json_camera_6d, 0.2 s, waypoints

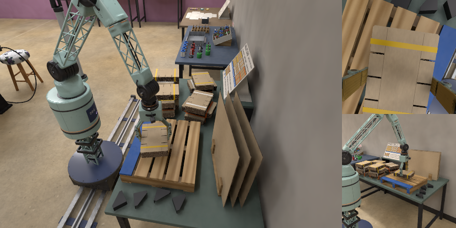R -98 142 1220, 4 77 63, -100 7 -2, 150. Base. Camera 1055, -3 -78 -63
{"arm": {"position": [-0.098, 0.142, 1.220], "rotation": [0.058, 0.628, -0.776, -0.998, 0.068, -0.020], "gripper": 0.150}, "base": [0.000, 0.000, 0.000]}

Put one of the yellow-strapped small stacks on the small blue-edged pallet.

{"arm": {"position": [-0.158, 0.182, 1.188], "rotation": [-0.046, 0.627, -0.778, -0.999, -0.007, 0.054], "gripper": 0.141}, "base": [0.000, 0.001, 0.000]}
